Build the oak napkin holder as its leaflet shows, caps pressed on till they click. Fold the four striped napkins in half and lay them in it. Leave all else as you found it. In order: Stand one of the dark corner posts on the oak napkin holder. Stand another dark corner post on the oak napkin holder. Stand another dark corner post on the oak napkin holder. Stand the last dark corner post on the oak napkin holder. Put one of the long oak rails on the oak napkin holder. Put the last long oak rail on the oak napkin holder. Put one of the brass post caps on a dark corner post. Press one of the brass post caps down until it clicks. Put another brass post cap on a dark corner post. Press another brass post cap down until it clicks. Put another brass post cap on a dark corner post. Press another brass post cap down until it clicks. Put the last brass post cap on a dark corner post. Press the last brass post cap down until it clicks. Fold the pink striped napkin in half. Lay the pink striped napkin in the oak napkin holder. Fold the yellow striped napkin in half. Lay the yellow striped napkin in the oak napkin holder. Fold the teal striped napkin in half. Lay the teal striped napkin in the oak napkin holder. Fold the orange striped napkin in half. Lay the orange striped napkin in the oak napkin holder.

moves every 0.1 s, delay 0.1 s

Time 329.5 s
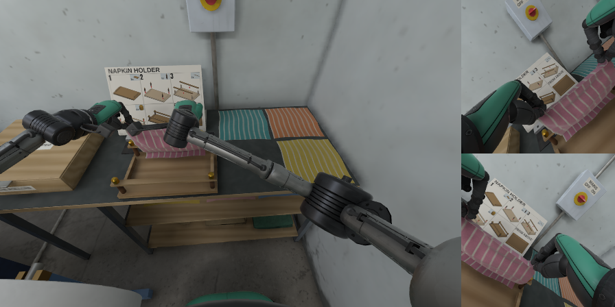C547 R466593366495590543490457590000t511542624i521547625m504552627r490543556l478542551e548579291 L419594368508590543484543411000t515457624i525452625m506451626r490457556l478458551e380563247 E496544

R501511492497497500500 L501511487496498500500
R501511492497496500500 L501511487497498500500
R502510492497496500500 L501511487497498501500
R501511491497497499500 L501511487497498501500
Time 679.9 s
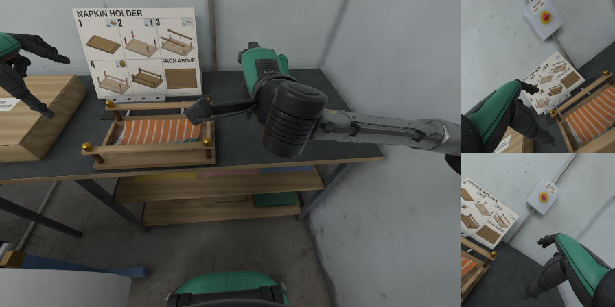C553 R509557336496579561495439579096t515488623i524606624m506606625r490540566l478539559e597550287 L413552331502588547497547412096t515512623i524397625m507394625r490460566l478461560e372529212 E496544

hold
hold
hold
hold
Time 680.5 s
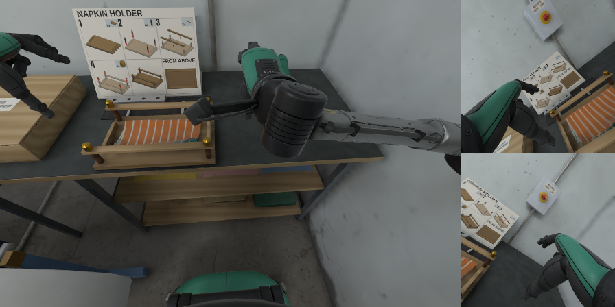C553 R509557336496579561495439579096t515488623i524606624m506606625r490540566l478539559e597550287 L414551331502588547497547412096t515512623i524397625m507394625r490460566l478461560e372529212 E496544

hold
hold
hold
hold
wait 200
done
